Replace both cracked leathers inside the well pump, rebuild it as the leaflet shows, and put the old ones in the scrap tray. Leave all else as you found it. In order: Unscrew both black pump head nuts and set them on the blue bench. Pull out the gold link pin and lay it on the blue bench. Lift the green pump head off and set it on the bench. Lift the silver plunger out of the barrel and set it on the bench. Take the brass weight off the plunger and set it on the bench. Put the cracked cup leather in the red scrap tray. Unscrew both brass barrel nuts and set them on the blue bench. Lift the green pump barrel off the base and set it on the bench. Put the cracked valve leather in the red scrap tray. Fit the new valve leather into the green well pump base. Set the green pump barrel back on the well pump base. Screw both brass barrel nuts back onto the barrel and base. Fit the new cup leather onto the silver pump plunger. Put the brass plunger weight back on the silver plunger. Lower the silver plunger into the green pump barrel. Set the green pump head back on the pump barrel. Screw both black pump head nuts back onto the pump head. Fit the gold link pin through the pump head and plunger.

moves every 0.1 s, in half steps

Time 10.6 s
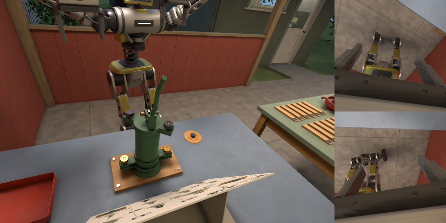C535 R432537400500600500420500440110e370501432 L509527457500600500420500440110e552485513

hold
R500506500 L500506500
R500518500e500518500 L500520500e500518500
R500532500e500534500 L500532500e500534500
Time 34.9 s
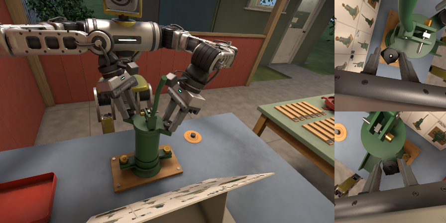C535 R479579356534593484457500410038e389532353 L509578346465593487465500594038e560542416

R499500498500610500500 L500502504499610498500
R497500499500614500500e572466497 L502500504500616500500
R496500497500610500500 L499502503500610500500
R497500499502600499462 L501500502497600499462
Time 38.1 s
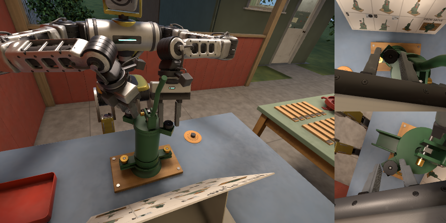C535 R479578357522593531582500443038e397539352 L510578345507593463402500481038e559533415

R501500497498590501500 L497500499500588500500
R502500499500608500500 L496500502501608502500
R502500499502608499500 L496500502500610500500e519518520
R501500497502606499500 L498502501500608500500
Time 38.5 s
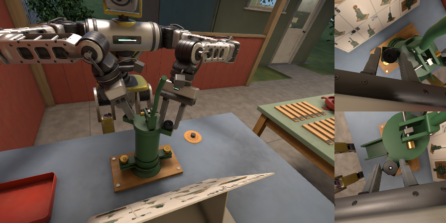C535 R479579357536593509524500403038e387536353 L509579346481593468413500550038e564538419

R498500496500606500500 L498500501500606500500
R500500496500606500500 L497500504500604500500
R501500497502604499500e537468497 L499500503499604498500
R499500498502604499500 L499500503499606498500
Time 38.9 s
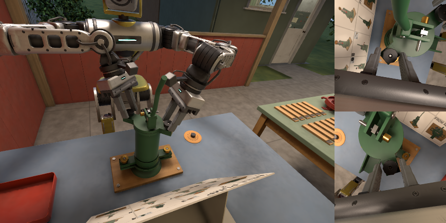C535 R479579356532593481450500414038e390530353 L509578346464593490473500596038e560541415

R496500497500608500500 L499500503498608501500
R497500499500612500500 L499502503500610500500
R497498499500606500500e574478500 L501502502499606498500e426482452
R497500499500590500462 L501500502497590499462
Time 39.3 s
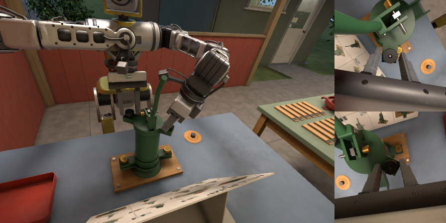C535 R478578356509593464403500475038e405525353 L509579347467593519549500587038e546540405

R498500501499554498500 L501498502497552499500
L502500499500518500500
hold
R501500502502492499500 L502500499499494498500
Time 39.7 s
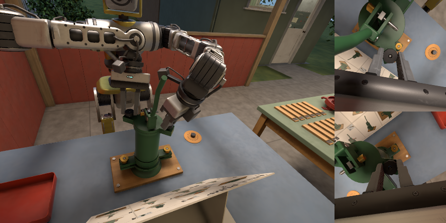C535 R478578355500592462400500499027e410524353 L509578347472592526568500573028e541538402

R501500502502466499500 L502500499499468498500
R501500502502438499500e454504499 L501500497499438498500
R501500502500414500500 L501500497500412500500e566510541
R501500502500398500500 L500500496500396500500
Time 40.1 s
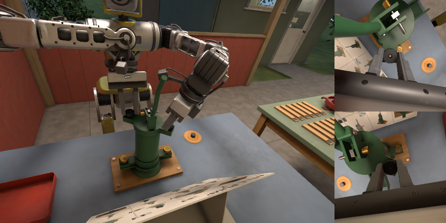C535 R479578356515593466408500460027e401525353 L509578346465593513535500594028e550540407

R502500504500390500500 L500500496500390500500e567504551
R502500504500390500500 L503500496500390500500
R502500504500392500500 L503500496500392500500
R500500504500394500500 L503500496498394501500e530486532
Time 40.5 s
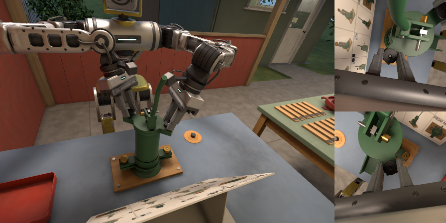C535 R479578356535593487465500406027e388531354 L509578346467593484457500590028e561540417

R499500503500396500500 L503500496498396501500
R499500503500396500500 L504500498498396501500
R499500503500396500500e525538492 L504500498498396501500
R497500504500396500500 L504500498500396500500
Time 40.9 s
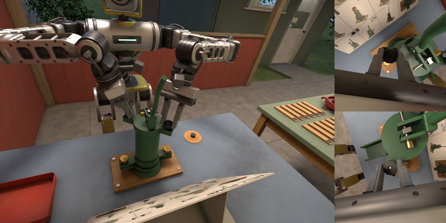C535 R479578357534593515540500408027e389538353 L509578345487593465406500535028e563536419

R496500502500406500500 L504500500500404500500
R498500501500428500500 L503500501498428501500e476478479
R498500501500454500511 L502500499498454501510
R497500499500480500500 L502500499500478500500
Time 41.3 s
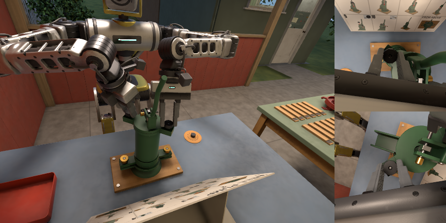C535 R479578357522593531581500442029e397541352 L510578345507593463402500482029e559532415

R499500498500494500500
L498500501
R503500501500518500500 L498500501500518500500
R502500499500562500500e461490507 L498500501500562500500
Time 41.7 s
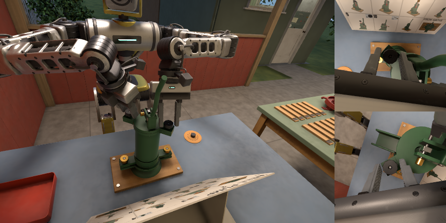C535 R479578357522593530580500440038e397541352 L510578345507593463401500484037e559532415

R501500497500598500500 L496500502500598500500
R502500499500610500500 L496500502500608500500
R502500499500608500500 L497500499500608500500
R501500497500606500500 L497500499500608500500
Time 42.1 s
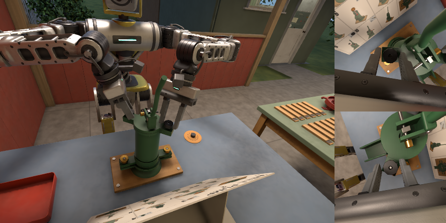C535 R479578357537593506518500402038e387538353 L509578345480593469416500555037e564537420

R500500496502604499500e501470502 L498500501500606500500
R498500496502606499500 L499502503499606498500
R499500498500608500500 L499500503499608498500
R499500498500612500500 L499500503500612500500e450500454
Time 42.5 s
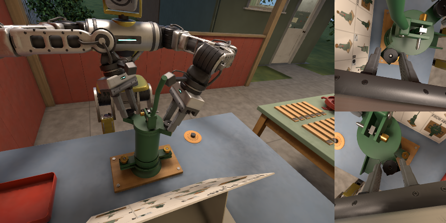C535 R479578356531593479444500417038e391532353 L509578346464593492480500598037e559541414

R497500499502616499500 L499500503500616500500
R496500497502612499500 L499502503499612498500
R497500499500604500462 L501502502497604499462
R497500499500574500500 L501500502500572500500
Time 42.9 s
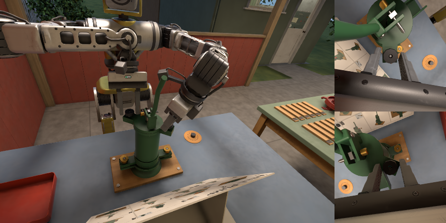C535 R478578356506593463401500483027e407528352 L509578346469593521557500582037e544539404

R498500501500534500500 L501500502500532500500
hold
hold
R500500500500482500500 L500500500499482498500e516496510
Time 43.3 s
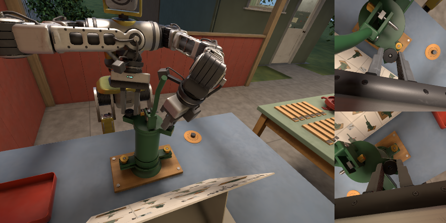C535 R478578356501593462400500498027e410528352 L509578347472593526568500573028e541539402

R501500502500452500500e466500499 L500500500499454498500
R503500501500424500500 L499500498500424500500
R503500501500404500500 L499500498500404500500
R501500502500394500500 L498500496500394500500e567510551
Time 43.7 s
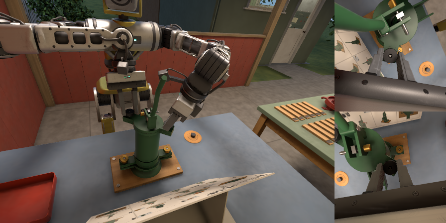C535 R479578356519593467413500450027e400530352 L509578346464593509525500597028e552540408

R502500504500392500500 L500500496499392503500
R502500504500392500500 L500500496499392503500
R502500504500394500500e474516506 L501500497498394501500e537486537
R499500503500396500500 L501500497500396500500
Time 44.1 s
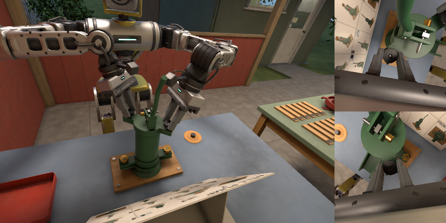C535 R479578356536593490474500403027e388535353 L509578346469593480448501586028e562539418

R499500503500394500500 L503500496501396502500
R499500503500392500500 L503500496499394503500
R499500503500394500500 L503500496498392501500e489468492
R497500504500398500500 L504500498500396500500
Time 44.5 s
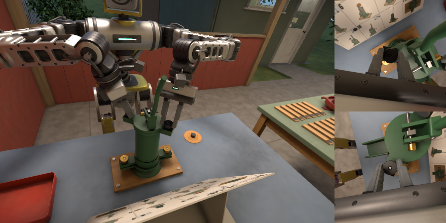C535 R479578357533593519550500413027e390539353 L509578346491593463403500525028e563534419

R498500501500418500500 L504500498500416500500
R498500501500442500500 L502498499500442500500
R498500501500470500500e515496499 L502498499500470500500
R498500501500490500500
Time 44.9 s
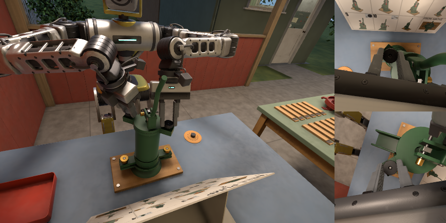C535 R479578357521593531582500443027e397540352 L510578346508593463402500480028e558531415

L502498499500498500500
hold
R500500500500500500511 L502498499500500500510
hold
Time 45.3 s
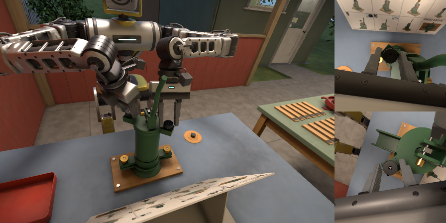C535 R479578357521593531583500444038e397540352 L510578345508593463402500479038e558531415

hold
L500502500
R500500500500506500500 L500502500500506500500
R499500498500542500500 L497502499500542500500
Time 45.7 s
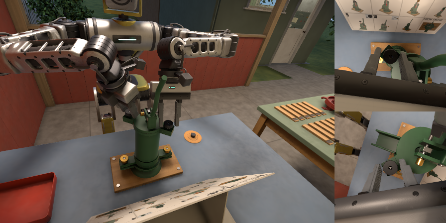C535 R479578357523593530580500440038e397540352 L510578345506593463401500484038e559531415

R501500497500586500500 L496500502501586502500
R501500497500608500500e449482510 L498500501500606500500
R502500499500610500500 L498500501500608500500
R501500497500606500500 L498500501500608500500e503516501
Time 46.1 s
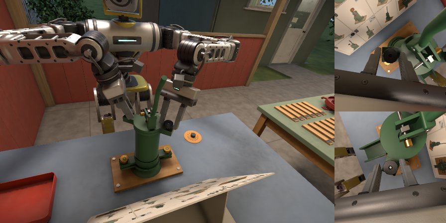C535 R479578357537593505516499401038e388537353 L509578346479593469417500556038e564537420

R501498497502604499500 L498498501500606500500
R500500496502606499500 L498500501499606498500
R498500496502608499500 L497502504499608498500
R499500498500610500500 L499500503500610500500
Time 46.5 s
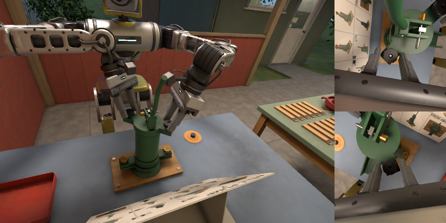C535 R479578356531593478442500419038e390532353 L509578346463593493482500598038e560540415

R499500498501614502500 L499500503500614500500
R497500499502614499500e577472497 L499502503498614501500e429488449
R496500497500608500500 L499502503498608501500
R497500499500588500462 L501498502497588499462
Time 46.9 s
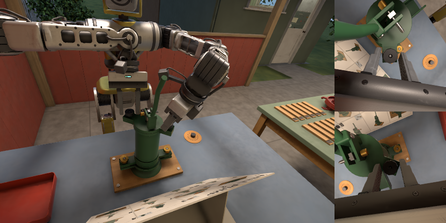C535 R478578356505593463401500485038e405527352 L509578347469592522558500582037e546538405

R498500501500550500500 L501500502499550498500
hold
hold
R500500500499490498500 L502500499499490498500
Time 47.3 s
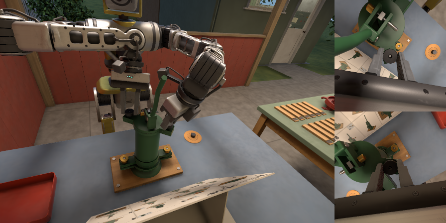C535 R478578356500593462400500498028e410527353 L509578347472593526568500573028e541538402

R500500500499464498500 L501500497499464498500
R501500502500436500500 L501500497499436498500
R503500501502412499500e435510500 L501500497500410500500e567506542
R501500502502396499500 L500500496500396500500
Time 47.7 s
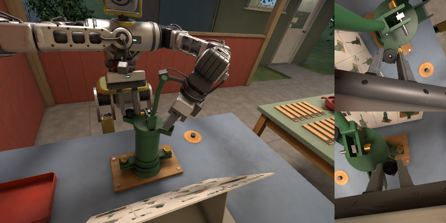C535 R479578356519593468414500449028e401528352 L509578346464593508523500597028e550539407

R502500504500392500500 L502500495500392500500
R502500504500392500500 L503500496500390500500
R502500504500392500500 L503500496500392500500
R499500503500394500500e469520505 L503500496498394501500e531480534
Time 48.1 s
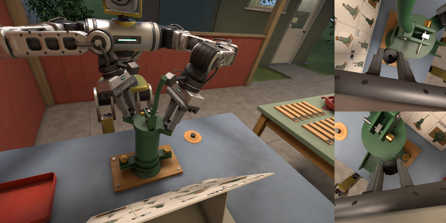C535 R479578356536593491476500403028e389534353 L509578346469593480447500585028e561540417

R499500503500396500500 L503500496498396501500
R499500503500398500500 L504500498498396501500
R499500503500396500500 L504500498500396500500
R499500503499396498500 L504500500500396500500e484472486
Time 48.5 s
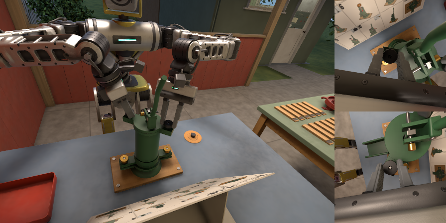C535 R479578357532593519550500413028e389538353 L509578345491593464403500525028e563535419

R498500501499406498500 L504500500498406501500
R498500501499430498500 L503500501498430501500
R498500501500458500510 L503500501500456500510
R498500501500482500500
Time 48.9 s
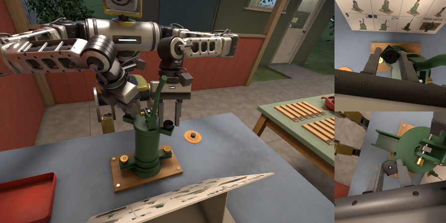C535 R479578357521593531583500444027e397540352 L510578345508593463402501480038e559531415

hold
R500500500
hold
hold
